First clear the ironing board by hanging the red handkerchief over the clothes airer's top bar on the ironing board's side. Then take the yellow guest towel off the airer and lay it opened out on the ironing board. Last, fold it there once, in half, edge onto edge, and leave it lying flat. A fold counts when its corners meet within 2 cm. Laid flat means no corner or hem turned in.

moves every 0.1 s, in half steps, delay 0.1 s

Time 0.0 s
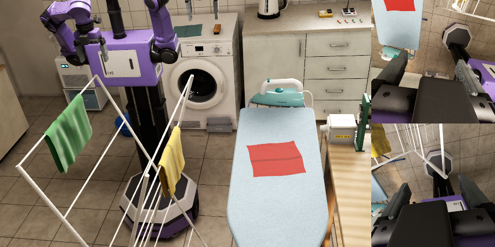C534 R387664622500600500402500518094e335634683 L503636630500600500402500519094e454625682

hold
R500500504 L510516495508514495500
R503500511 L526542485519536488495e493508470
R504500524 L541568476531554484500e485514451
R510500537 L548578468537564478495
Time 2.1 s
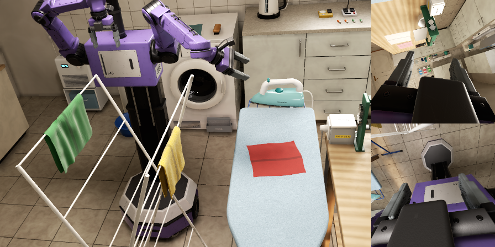C534 R395664656500600500402500518094e323630694 L542683599582556514518452586070e453634660

L536538445541568483500
L534538446543568484497
L529538445543566484500
L528540447543566484500
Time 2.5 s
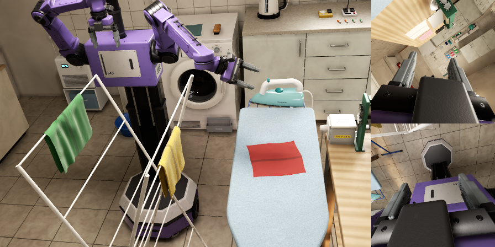C534 R395664656500600500402500518094e323630694 L549689590588547494541431560062e455635659

L523540448543566484500e515508488
L520540452543566484500e513508487
L516542456543566484500e510510483
L512542458544566482497e508514479
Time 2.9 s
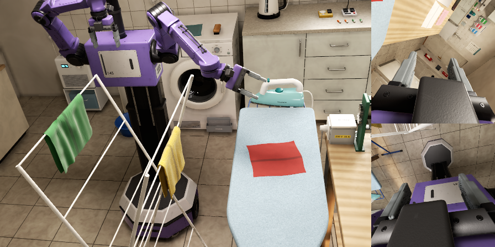C534 R395664656500600500402500518094e323630694 L553697580585543469550415518062e458637656

L510544461543564484500e500520474
L507546466543562484500e513516480
L503546472540560485500e554500508
L500550474541560483500e600486536
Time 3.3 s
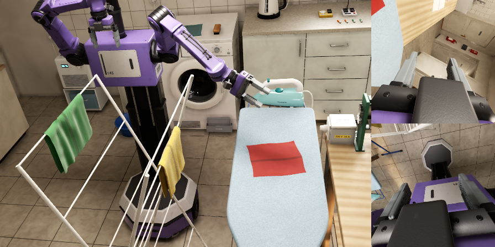C534 R395664656500600500402500518094e323630693 L554704575576545453542411483059e459639652

L497550475539564482500e626486552
L498552477540566480500e627496553
L495554481540568480500
L493558484540568480500
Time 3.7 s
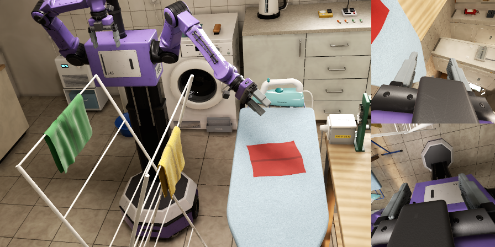C534 R395664656500600500402500518094e323630694 L554713571561551440521416450059e476638658

L490560489541568479500
L489564495540566477500
L490564501539566479500
L492568509540566480500
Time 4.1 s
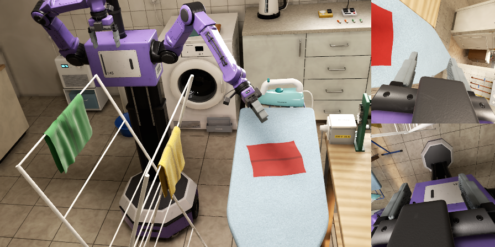C534 R395664656500600500402500518094e323630694 L553723569543560432487430430059e492641665

L492568514542566481500
L491572523542566481500
L490572527543566484500
L489570533544566485500
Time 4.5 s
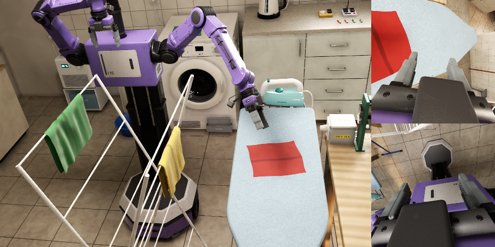C534 R395664656500600500402500518094e323630694 L551735572524572435452451427059e503647668

L491566537546566486500
L493564542546566486500
L493560545547564489500
L492556547548564490500
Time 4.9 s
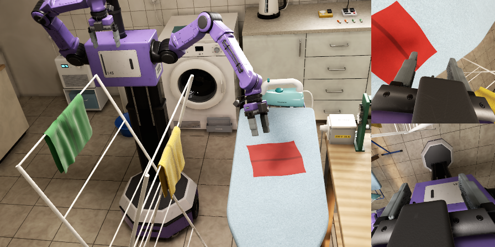C534 R395664656500600500402500518094e323630694 L550746578508586450423474442059e509654667

L492550547548564490500
L493542545546562491500
L493536542540560492500
L491530537536556492500
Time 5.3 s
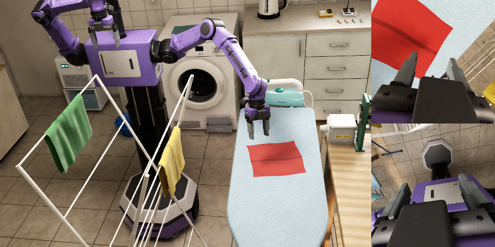C534 R395664656500600500402500518094e323630694 L549755585500597474405492470059e511661663

L491524530528546493500
L493514519517528496500
L495506509508512498500
hold
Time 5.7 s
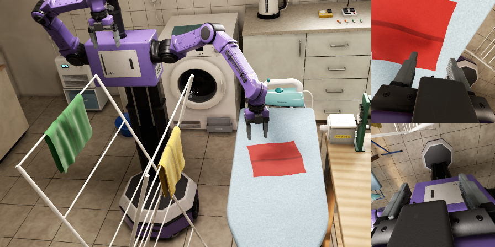C534 R395664656500600500402500518094e323630694 L548759590499599490400498494059e511664660

hold
hold
L501538494504502500500
L504578490508504498500
L503614488513506498500
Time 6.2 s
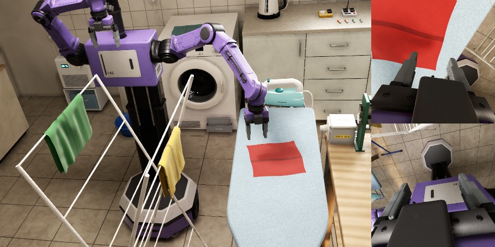C534 R395664656500600500402500518094e323630694 L547759590499600491400498494059e511665659

L504620486513506498500
L503608488511504497500
L502590492508502498500
L501568498
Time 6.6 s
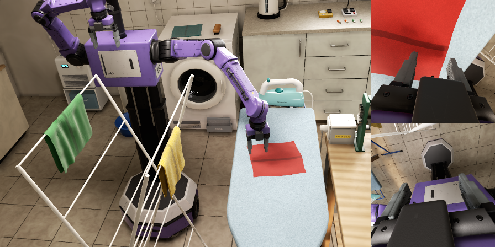C534 R395664655500600500402500518094e323630694 L548778588499600499400499498059e510680650

L500550500
L500530500
L500514500
hold
